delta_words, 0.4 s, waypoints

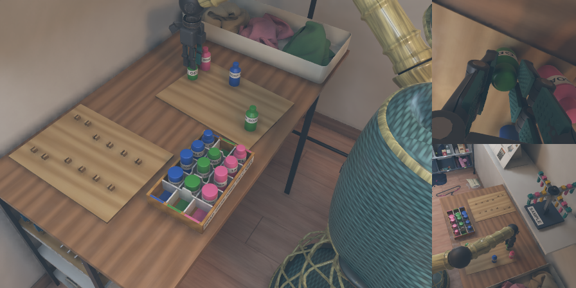R -61 840 1186, -1 100 0, 52 1 85, 26. Camera 1726, 2 74 67, 100 -3 0

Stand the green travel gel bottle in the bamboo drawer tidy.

R right 1 up 13 near 2 tipaway 0 close 4
